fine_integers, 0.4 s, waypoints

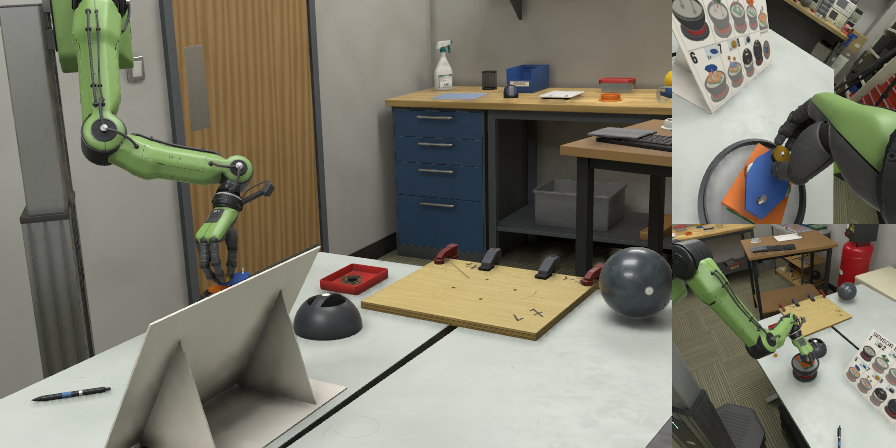R 267 -500 883, 5 -13 -99, -69 -72 6, 22, tips 14 28 124, 24 64 125, 6 65 125, -10 42 57. Base. Camera 134 -2298 1446, 20 95 -25, 97 -22 -5
26659,-50038,88277,28168,-11317,1418,2200,1444,2790,12411,2420,6436,12528,633,6544,12478,-1035,4197,5699,0,0,0

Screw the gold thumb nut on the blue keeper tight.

26628,-50164,88250,31311,764,106,3076,1430,2321,12413,2375,6909,12531,631,6923,12481,-1032,4034,6432,0,-20,2
